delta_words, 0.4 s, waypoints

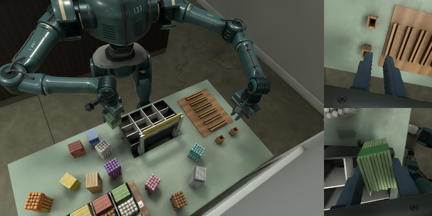R -137 784 454, 0 100 0, -72 0 69, 41. L 411 736 461, 0 100 0, -51 0 86, 18. Base. Camera 957, 9 83 54, 99 -10 0

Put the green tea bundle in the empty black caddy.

R right 126 away 84 cw 9 close 5 L right 0 tipaway 0 B500500500
